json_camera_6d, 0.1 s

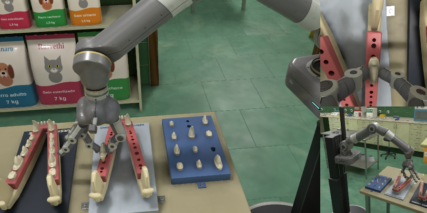R -162 112 1027, -1 81 59, -100 -4 5, 12, tips 0 -18 176, 30 109 170, 0 17 178, -30 109 170. Base. Camera 1754, -2 -81 -59
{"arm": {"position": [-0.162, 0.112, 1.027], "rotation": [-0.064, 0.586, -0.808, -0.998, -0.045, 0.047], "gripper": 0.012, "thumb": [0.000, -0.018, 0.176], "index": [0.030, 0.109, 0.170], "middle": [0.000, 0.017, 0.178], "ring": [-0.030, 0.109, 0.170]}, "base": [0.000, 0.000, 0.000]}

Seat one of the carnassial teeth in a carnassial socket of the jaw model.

{"arm": {"position": [-0.162, 0.115, 1.029], "rotation": [-0.073, 0.586, -0.807, -0.997, -0.040, 0.062], "gripper": 0.000, "thumb": [0.000, -0.014, 0.175], "index": [0.030, 0.115, 0.165], "middle": [0.000, 0.010, 0.176], "ring": [-0.030, 0.115, 0.165]}, "base": [0.000, 0.000, 0.000]}
